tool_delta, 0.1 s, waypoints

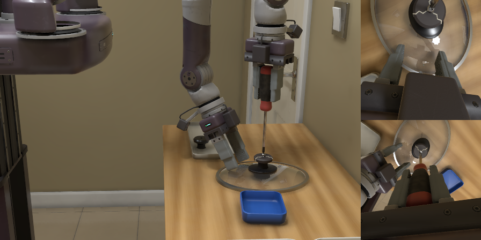R 193 274 1038, 1 100 0, 78 -1 -62, 30. L 136 445 1070, 43 86 -26, -50 -1 -86, 54. Base. Camera 476, 0 31 95, 100 0 0

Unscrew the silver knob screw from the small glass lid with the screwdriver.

R500501507500500498470 L496500505502501501501 B500500500
